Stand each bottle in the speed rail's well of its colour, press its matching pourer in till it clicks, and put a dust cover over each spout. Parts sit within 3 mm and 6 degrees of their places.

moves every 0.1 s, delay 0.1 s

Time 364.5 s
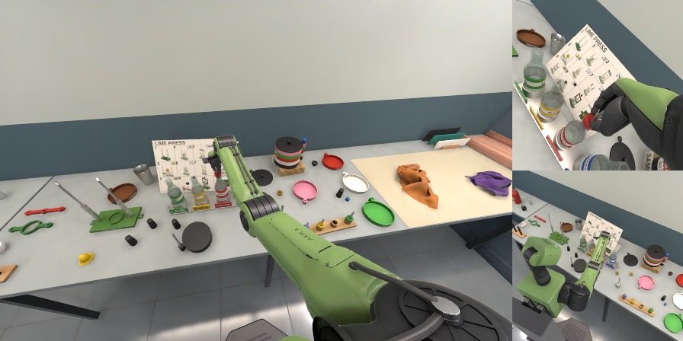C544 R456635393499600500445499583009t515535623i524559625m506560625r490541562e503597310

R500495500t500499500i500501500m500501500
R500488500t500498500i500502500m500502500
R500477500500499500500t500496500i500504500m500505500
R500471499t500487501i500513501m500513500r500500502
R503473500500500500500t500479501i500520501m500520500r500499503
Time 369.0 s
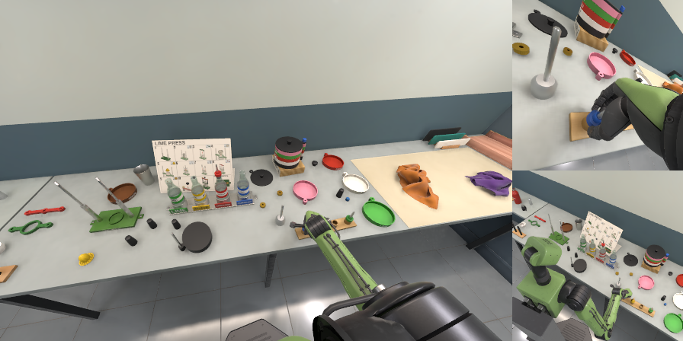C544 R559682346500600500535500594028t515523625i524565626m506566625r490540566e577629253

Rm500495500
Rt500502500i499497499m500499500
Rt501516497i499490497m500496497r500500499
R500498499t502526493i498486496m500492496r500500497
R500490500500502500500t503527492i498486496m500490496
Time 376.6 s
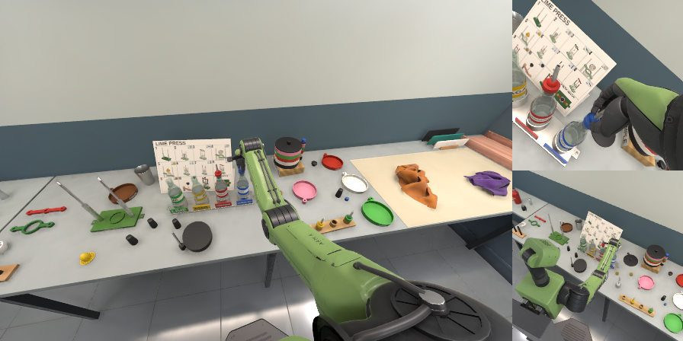C544 R483636400499600503467497594013t514532624i524560624m506559624r490541562e517607311

R501501499t502514496m500495499r500501499
R501500499t502515495i499494498m500495498
Rt502516495i498493498m500494497r500501499
Rt502517495i498492498m500493497r500500499
Rr500500498
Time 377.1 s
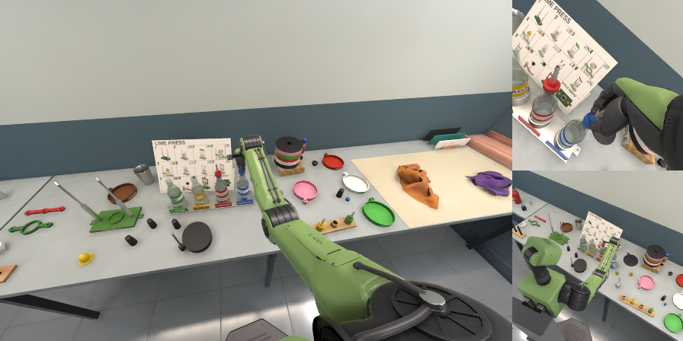C544 R484635397500600500467500594012t514533624i524561625m506559625r490542561e518606309

Rt502514496i499493498m500494498r500500499
R500501500t500504499i500498499m500498499
R500499500t500499500i500501500m500501500r500500501
R500492500t500498500i500502500m500502500
R500484501t500497500i500503500m500504500
R500475501t500493500i500507500m500508500r500500502
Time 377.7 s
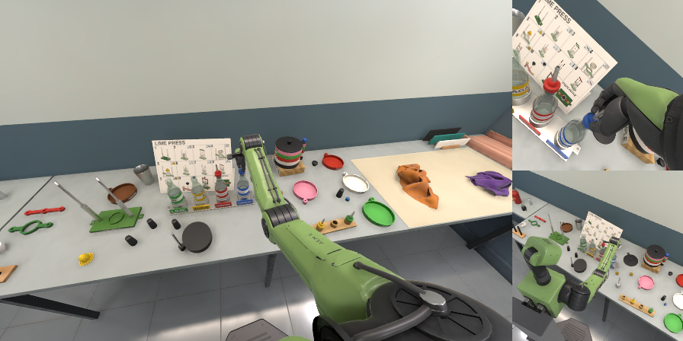C544 R484634397500600500467500594014t514532624i524562625m506560625r490542560e517606309

R501471500t500485500i500515500m500515500r500499503
R505475500500501500500t501483500i500517500m500518500r500499504
R511485499500503500500r500499503
R522497498500506500500r500500502
R534507495500510500500
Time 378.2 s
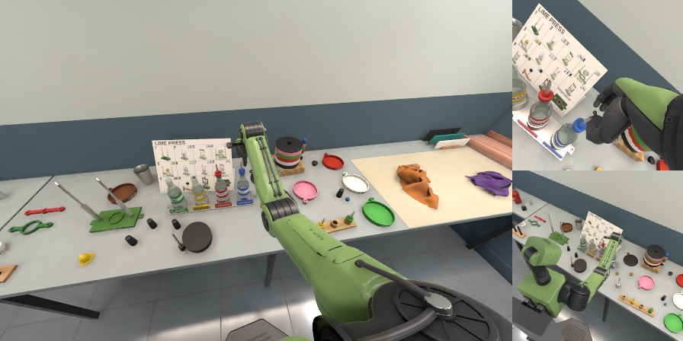C544 R487622397500600500469500595051t515514625i524580625m507580625r490540564e518603312

R542514490500512500500r500500501
R546518486500513500500
R548520482500514500500
R547520481500515500500
R546521480499515500500
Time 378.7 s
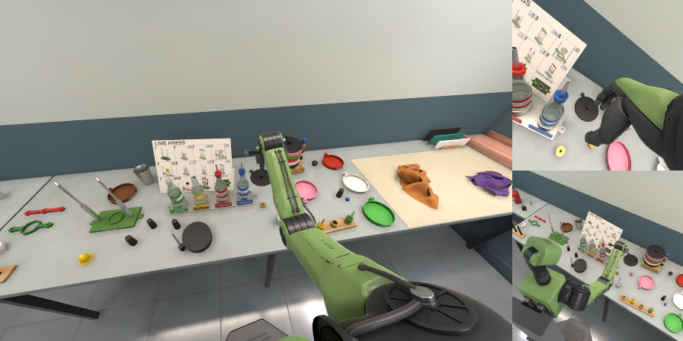C544 R509629391500600500491499600055t515512624i524582625m507582625r490540566e532614305

R545522478499515500500
R545522477500516500500
R545521477500516500500
R544521476499516500500
R543522474499517500500
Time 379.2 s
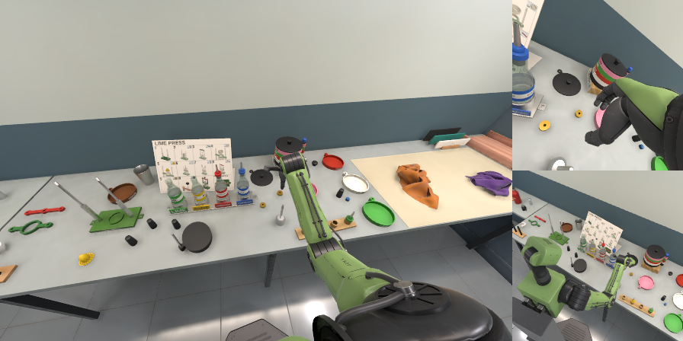C544 R536642378500600500524500597055t515512624i524582625m507582625r490540566e555625289

R542522474500517500500
R542522473500518500500
R542521473499518500500
R540520474499518500500
R537520475500518500500
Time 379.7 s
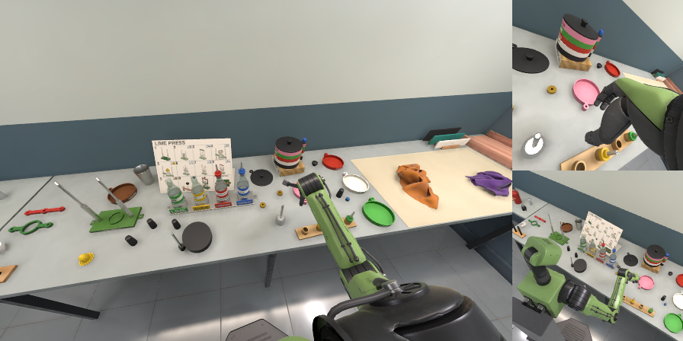C544 R556653365500600500552500585055t515512624i524582625m507582625r490540566e571626277

R535518475500518500500
R530516478500517500500
R525513481499515500500
R518510486499512500500
R511506492500508500500
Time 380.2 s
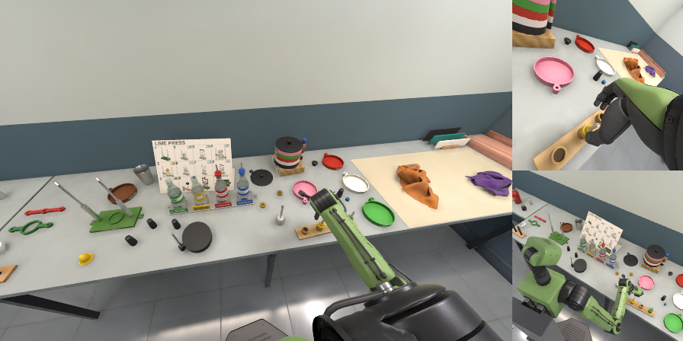C544 R574662352500600500577500564055t515512624i524582625m507582625r490540566e583623267

R506502496500504500500
hold
hold
hold
R500506501500497500500t500505500i500495500m500495500
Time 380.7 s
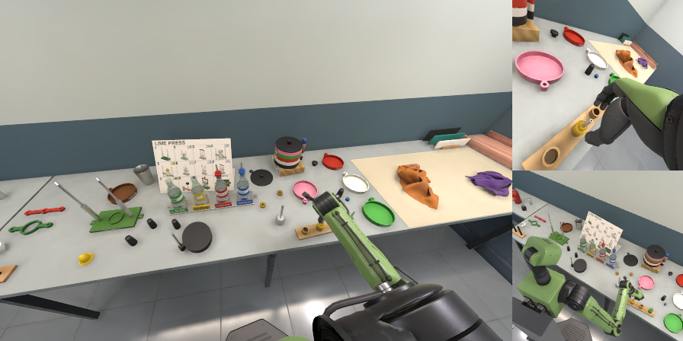C544 R577664350500600500581500558055t515512624i524582625m507582625r490540566e585623266

R500514501500494500500
R500522500500490500500t500505500i500495500
R500526500500488500500t500504500i500495500m500496500
R499527500500488500500t500504500i500495500m500496501
R499525500500489500500t500504500i500495500m500496501
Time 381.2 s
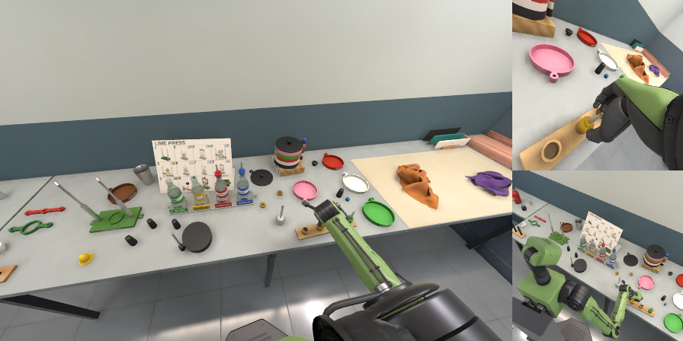C544 R577674350500600500571500570042t515518625i524575625m506576625r490540566e585624262

R499520500500492500500t500504500i500495500m500495500
R500514500500495500500t500504500i500495500m500494500
R500507500501497500500t500504500i500495500m500494500
Rt500505500i500495500m500495500
Rt500505500i500495500m500494500
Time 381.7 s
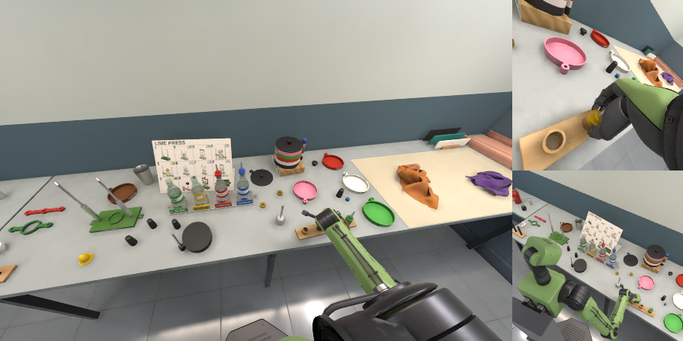C544 R577682350500600500562500578029t515524625i524567625m506568626r490540566e584625259

Rt500502500i499499500m500499500
Rt501514496i499494498m500494497r500500499
Rt502527491i498488496m499489494r500500497
R500498500500501500500t503534486i498483494m499484492
R500491500500504500500t503533487m499484493r500500497
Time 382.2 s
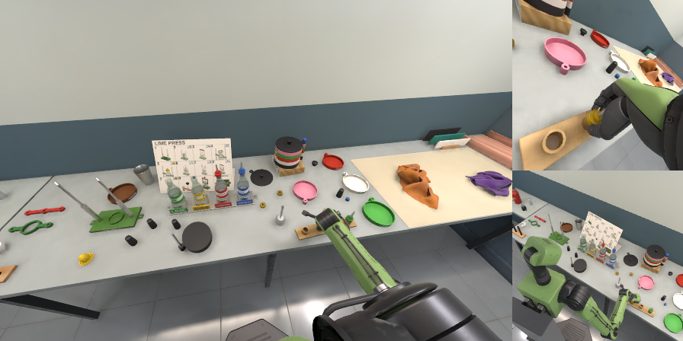C544 R577682350500600500563500578025t515526624i524566625m506566625r490540564e584625259

R499482500500506500500i497482494m499483493r500500497
R497476501500507500500
R493473503500506500500r500500497
R483470506499500500500
R472468510499494500500r500501497
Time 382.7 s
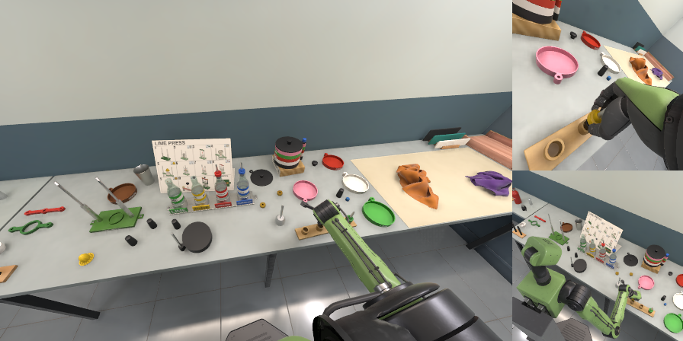C544 R575671351500600500570500571024t515527624i524565625m505565625r490540560e584624262

R464469513500488500500
R460471514500484500500
R459474514500482500500r500501499
R459476515500482500500
R458477515500482500500
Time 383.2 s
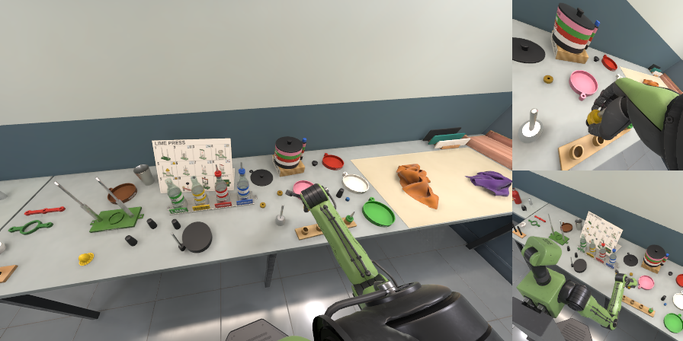C544 R555655358500600500549500587024t515527624i524565625m505565625r490542557e574627270

R457478515500482500500r500501499
R456479515500482500500
R455480515500483500500
R454480516500482501500
R454480516500482500500
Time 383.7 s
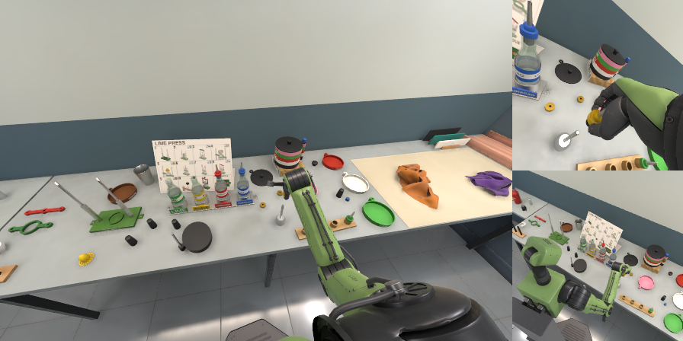C544 R531643367500600500517500599024t515527624i524565625m505565625r490543556e555629281

R454480516500483500500
R454481516500484500500
R454481516500484500500
R454481515500484500500
R453481515500485500500
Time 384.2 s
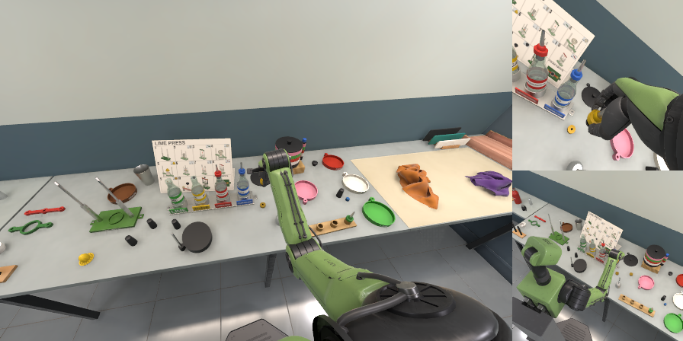C544 R507632376500600499485501599024t515527624i524565625m505565625r490543556e534624293

R453482516501486501500
R453482516501486501500
R454482516500487500500
R454482516500488500500
R454483516501489500500
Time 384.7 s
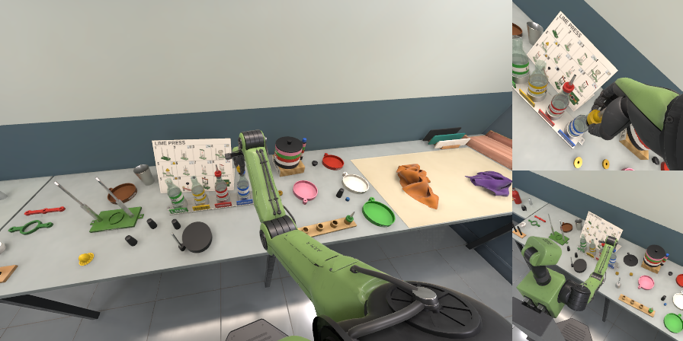C544 R482622385500600499459501591024t515527624i524565625m505565625r490543556e516611303

R458485514501491501500
R463486512500493501500
R472489509500495500500t502532487i497481493
R481493506501497500500
R490497503
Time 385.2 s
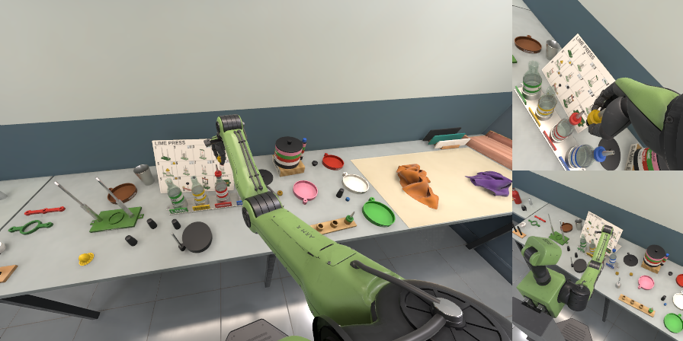C544 R462615391501600500446501584024t515527624i524565625m505565625r490543556e505595311

hold
hold
hold
R500500499500500500500 B502500505
B506500519
B511500536
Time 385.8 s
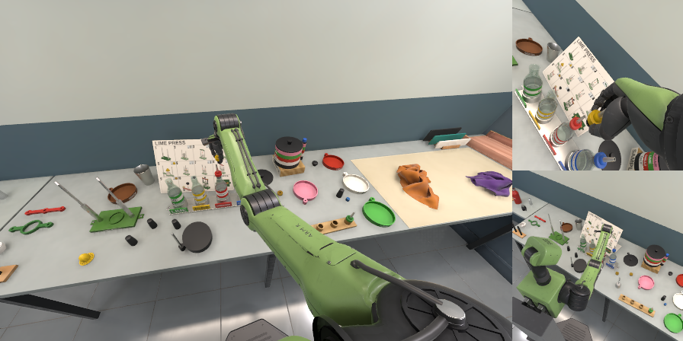C544 R460614392500600500446500584024t514527624i524565625m505565625r490543556e503594312

R497502502 B514501547
Rt505533487 B514501546
B511500534
B506500518
R505497497m501484494
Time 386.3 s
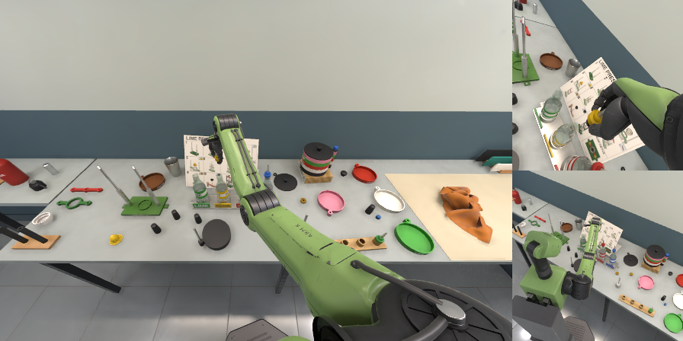C544 R461615392500600500446500584024t514527624i524565625m505565625r490543556e505593311

hold
hold
hold
hold
hold
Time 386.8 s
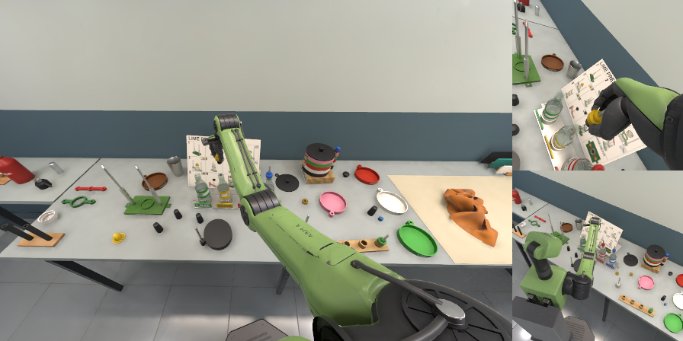C544 R461615392500600500446500584024t514527624i525565625m507566626r490543556e504594312

hold
hold
hold
R499502500
R499510500
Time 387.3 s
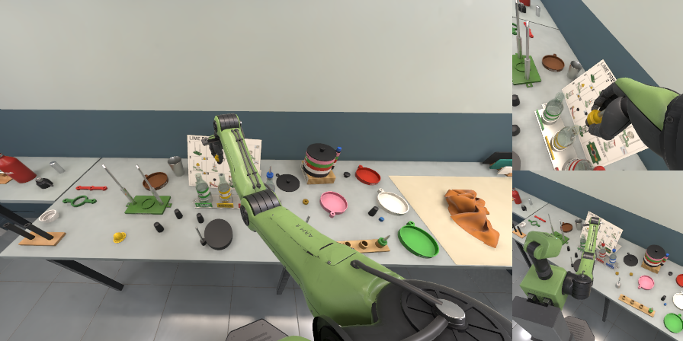C544 R461615392500600500446500584024t514527624i525565625m507566626r490543556e504594312

R499519500
R499528500
R499532500
R499530500
R500523500t506533487i496481493
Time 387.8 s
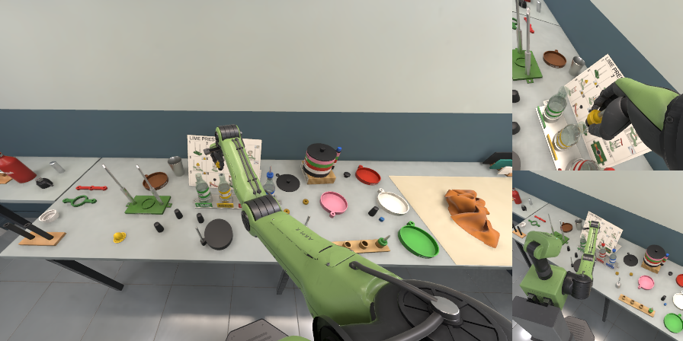C544 R460626392500600500446500584024t514527624i525565625m507566626r490543556e504598309

R500517500
R500513499
R500511500
R500512500
R500512500
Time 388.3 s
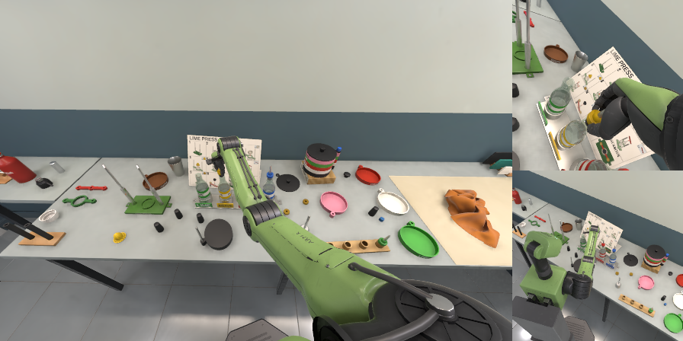C544 R460636392500600500446500584024t517526624i523565625m507565625r490543556e505600308

R500511499t502533487m499485493
R500506500
hold
hold
R500501500t500518495i499490497m500492497
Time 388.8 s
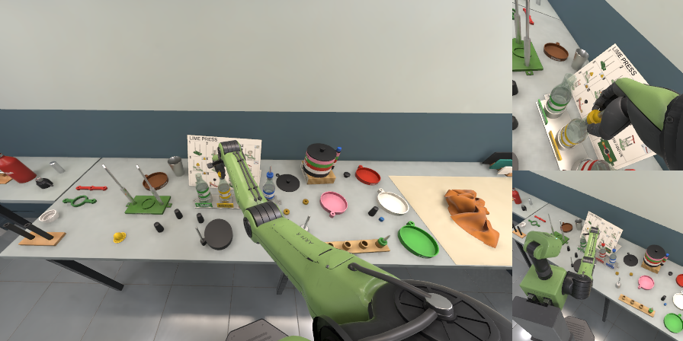C544 R460639392500600500446500584024t517526624i523565625m507565625r490543556e505601308

R500500500t501500500i500499500m500499500
R500499499t500499500i500502500m500501500
R500498499t500498500i500503500m500503500
R500494500t500498500i500504500m500504500
R500490501t499497500i500504500m500505500r500499502
R500489501t499499500i500502500m500503500r500498506
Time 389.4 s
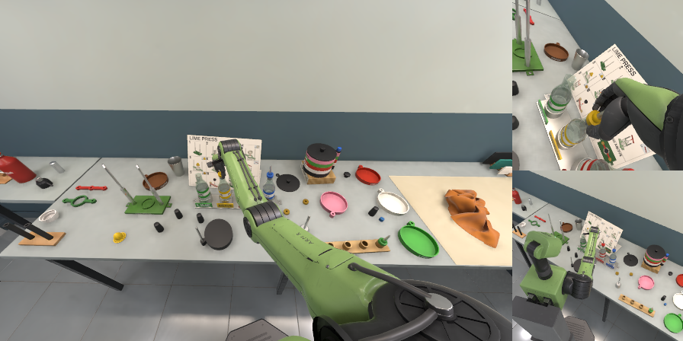C544 R460638392500600500446500584032t517522625i523569625m507569626r490543556e505601307

R500490500t498500500r500497507
R499493500r500498506
Rt499501500r500500504
R500500500r500500503
hold
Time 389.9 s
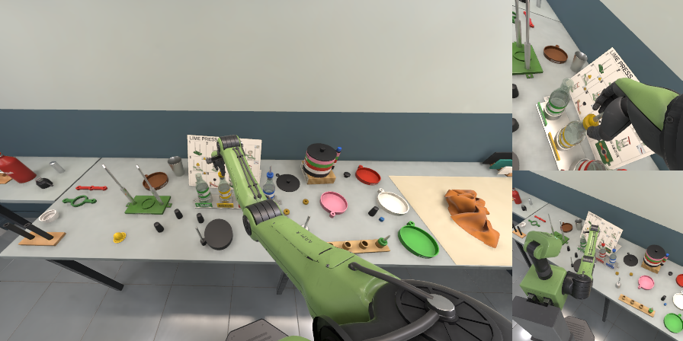C544 R460634392500600500446500584034t515522625i523571625m507571626r490540565e505600308

Rt500505500i501496500m500495500
R500499500t500513500i501488500m500487500
R500498500t500513500i500488500m500487500
R500499500t500505499i499497499m499497499
R500501500t501513496i499493498m499494497r500501498
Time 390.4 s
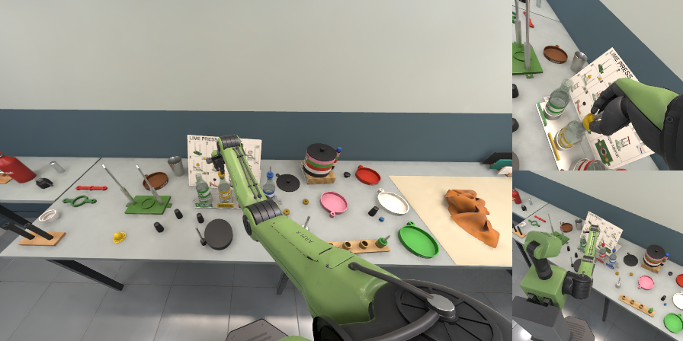C544 R460634392500600500446500584012t515533625i524560626m507560626r490540566e505600308

R500503500t501510496i499495498r500500497
R500503500r500500497
R500508500t500508498r500500497
R500514500i500497499
R500520500499501500500t500505499i500499500m500497499r500501498
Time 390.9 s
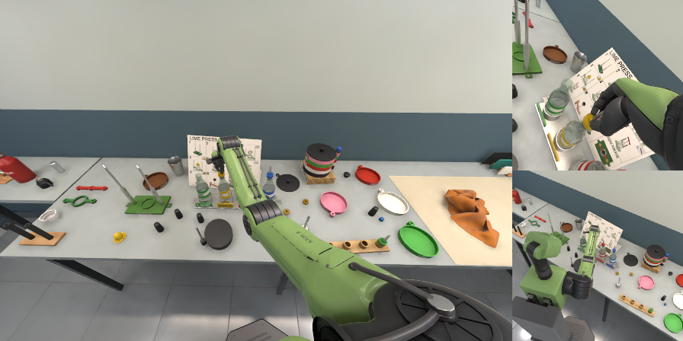C544 R460635393500600502446498584008t516535624i523558624m506559625r490541561e505600309

R500525499r500501500
R500531500
R500535500
R500534500
R500533500r500499501
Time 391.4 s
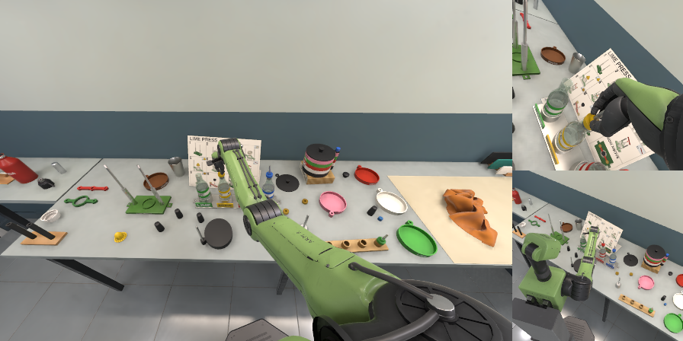C544 R459636395498600504447496585009t515534623i524558624m506559624r490542561e504600311

R500525500
R500517500
R500510500
R500504500
R500503500
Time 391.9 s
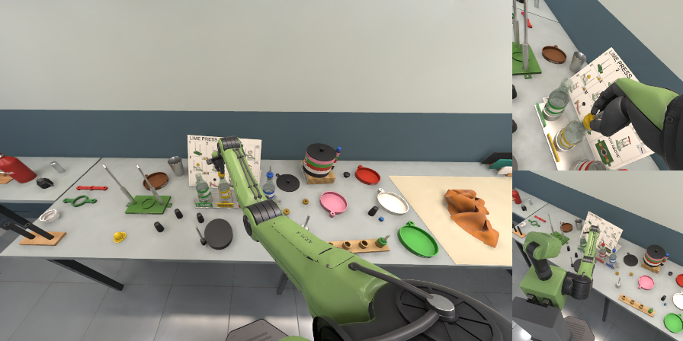C544 R460635393499600501447499585009t515535624i524558625m506559625r490541562e505600309

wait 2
R499503499t500503499m500498499
R499501500t500499500i500499500m500499500
R500495500t500498500i500502500m500501500
R500487500t500497500i500503500m500503500
R500476500500499500500t500495500i500506500m500506500
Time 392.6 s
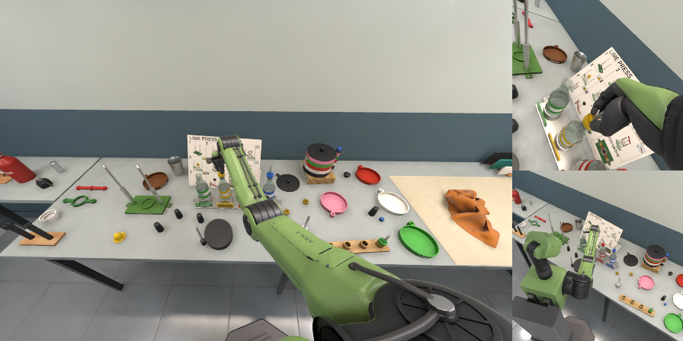C544 R460634392500600500447500585010t515534624i524559625m506560625r490541562e505600308

R500470499t500487500i500514500m500514500r500500502
R502473497t500481501i500519501m500519500r500500503
R505479495500500500500t500484501i500516501
R514486488500501500500t500490500r500500502
R524493481500502500500
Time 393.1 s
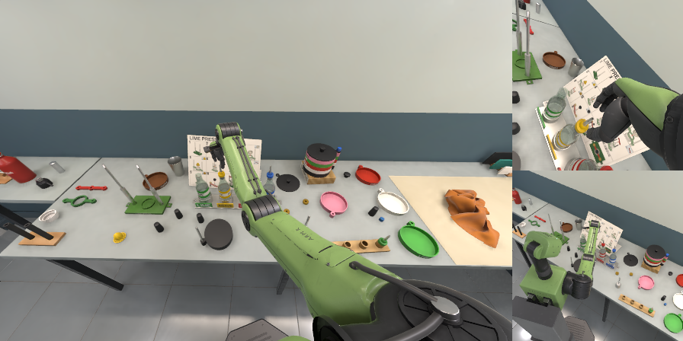C544 R461621391500600500446500584049t515516625i524579626m506579625r490540565e505597310

R534500475500505500500
R541506473499507500500
R545511475499509500500
R546514478499511500500
R547518480499513500500
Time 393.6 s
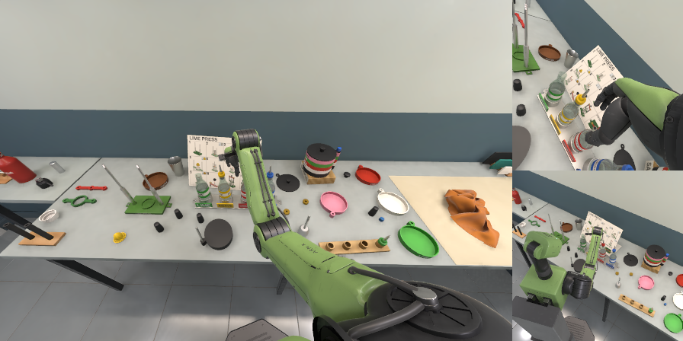C544 R480621379499600501455499589055t515512624i524582626m506582625r490540566e513613301

R547520483499514499500
R548521486500515499500
R548522489500517500500
R548524492499518500500
R547524495499518500500
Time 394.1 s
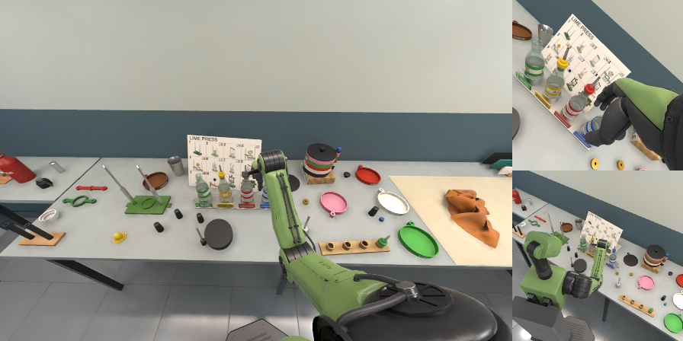C544 R505632370499600501482499598055t515512624i524582626m506582625r490540566e532626290

R547525497500518499500
R547526499500518499500
R546526501500517500500
R546527504500517500500
R546527506500517500500
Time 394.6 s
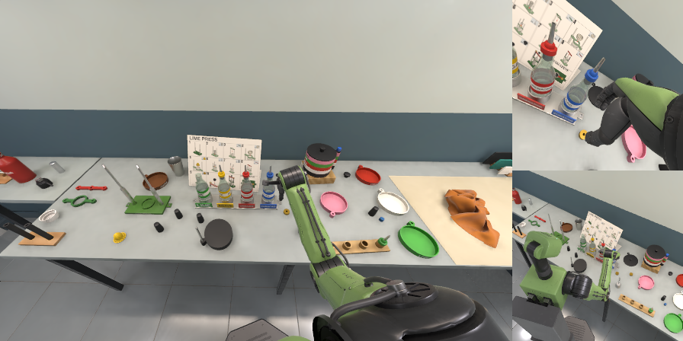C544 R530645368500600500516500599055t515512624i524582626m506582625r490540566e552629282

R544527508500516500500
R540525510500513500500
R535522510500511499500
R527517508500508499500
R518511506500505500500
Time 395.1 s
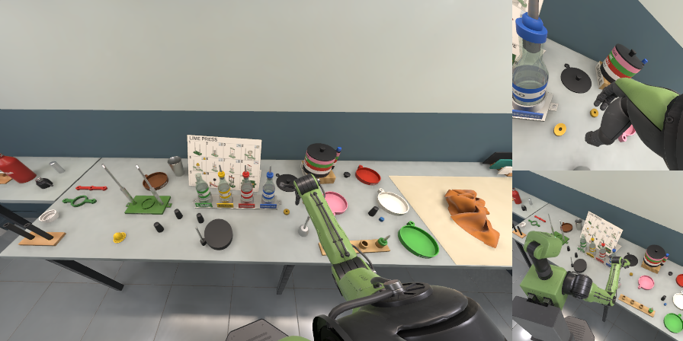C544 R552660373500600500542500591055t515512624i524582626m506582625r490540566e565627281

R509505503
hold
R500499500500500500500
R500499500
hold
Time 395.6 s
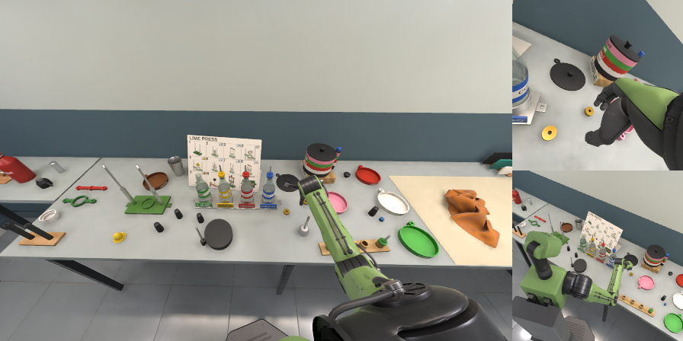C544 R557663374500600500546500589055t515512624i524582626m506582625r490540566e567626282

hold
B501500497
B502500488
B504500474
R501500499 B507500460
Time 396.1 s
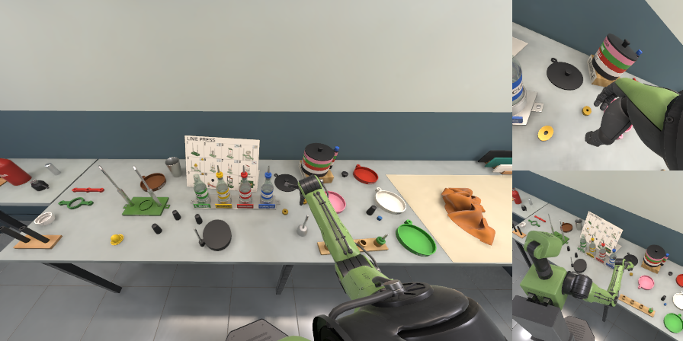C544 R558663374500600500546500589055t515512624i524582626m506582625r490540566e566626282

B510500448
R501501500 B511499439
B512499432
B513499428
B513499426
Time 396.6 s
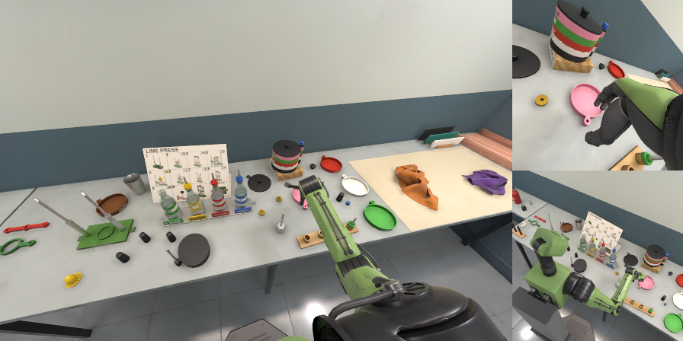C544 R558663374500600500547500589055t515512624i524582626m506582625r490540566e565626282

B513499427
R501499500 B513499430
B512499435
R500500500500500500500 B510499443
B508499454
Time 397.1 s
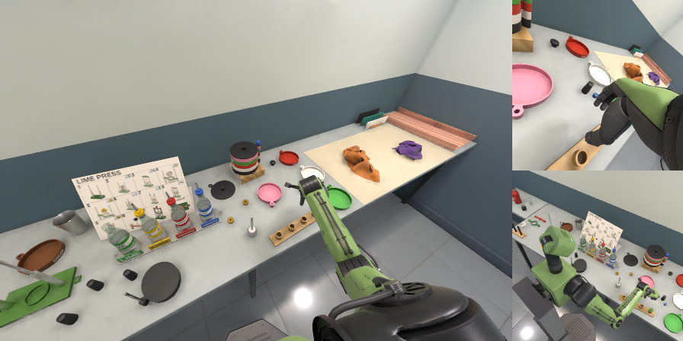C544 R558663374500600500547500589055t515512624i524582626m506582625r490540566e566626282

B506500466
R499499500 B504500478
hold
R499499500
hold
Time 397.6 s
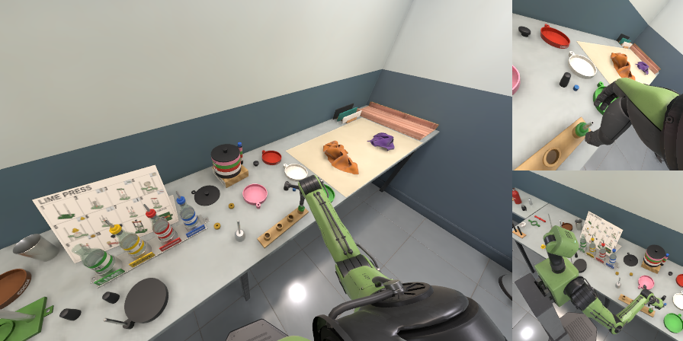C544 R558663374500600500546500589055t515512624i524582626m506582625r490540566e567626281

hold
R500500500
hold
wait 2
R501507499500499500500t500506500i500495499m500495500
R503516499
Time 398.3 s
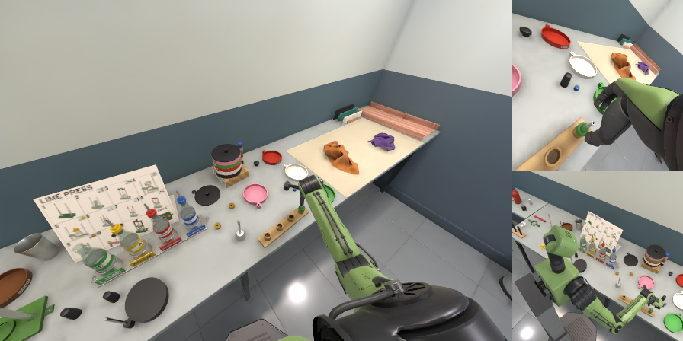C544 R558663374500600500546500589055t515512624i524582626m506582625r490540566e567626282

R504524499500498500500i500495500m500495500
R504529500501497500500t500504500i500495500m500495500
R502530500501496500500t500504500m500495500
R501526499500496500500i500495500m500495500
R500520499500497500500t500504500i500496500m500495500
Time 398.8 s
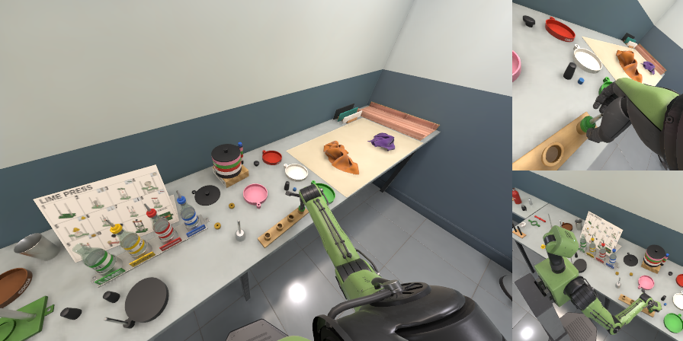C544 R559677374500600500541500591038t515520624i524573625m506573625r490540566e565627279

R500514500500498500500t500504500i500496500m500495500
Rt500504500i500495500m500495500
R500501500t500504500i500496500m500495500
Rt500504500i500495500m500495500
Rt500505499i500498499m500498499
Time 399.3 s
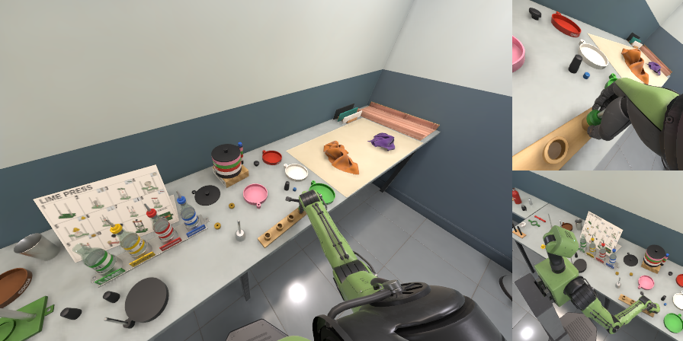C544 R559682374500600500539500592028t515524624i524567625m506566626r490540566e565628279

Rt501518495i499492498m500493497r500500498
Rt503530490i498487496m500487494r500500497
R500498500t503533488i498484495m500485493
R500489500500501500500i497482494m499483492r500500497
R499479500500503500500r500500497
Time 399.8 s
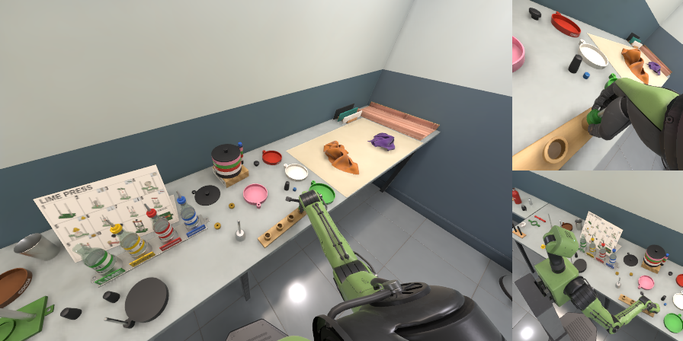C544 R559682374500600500539500592024t516527624i524566625m506565625r490540563e565628278

R497472501500503500500t503532487m499483493
R493466503500502500500m500484493r500500497
R488459505
R484454507
R482452507500499500500r500501498
